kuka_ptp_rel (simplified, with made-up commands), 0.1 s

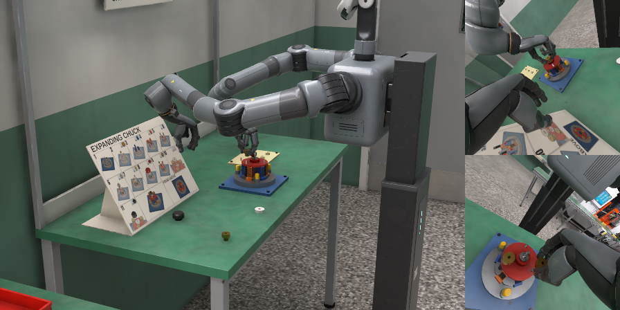R joints 87 34 -86 85 130 -88 -108, 460 -6 138, -3 0 -100, -99 16 3, 16, tips 17 29 123, 25 63 125, 6 61 125, -13 42 57. L joints 61 47 -45 73 108 -90 -75, 610 164 174, 1 -1 -100, 34 94 0, 29, tips 17 -24 124, 26 -69 125, 6 -69 125, -13 -40 66. Torso joints 695. Base. Camera -497 1934 813, 44 -84 -31, -89 -46 0

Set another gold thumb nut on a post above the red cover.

R: PTP_REL {A1 0.03, A2 0.17, A3 0.00, A4 0.32, A5 0.00, A6 0.11, A7 0.11}
R: GRIP(1.9)
L: PTP_REL {A1 -0.09, A2 0.18, A3 0.04, A4 0.39, A5 0.03, A6 0.07, A7 0.18}
L: GRIP(28.5)
